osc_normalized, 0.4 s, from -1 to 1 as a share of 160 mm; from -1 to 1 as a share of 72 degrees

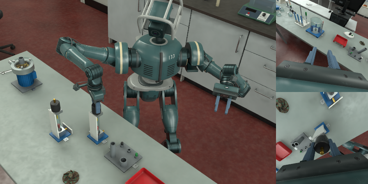R 398 -353 206, 0 0 -100, -95 -31 0, 43. L 521 220 270, 77 -36 -53, -42 -91 -1, 36. Base. Camera 1480 -313 1151, -78 11 -62, 11 99 5

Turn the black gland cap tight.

[0.000, -0.002, -0.002, -0.006, 0.001, -0.517, 0.39, 0.000, 0.000, 0.000, 0.000, 0.000, 0.000, 0.34, 0.000, 0.000, 0.000]
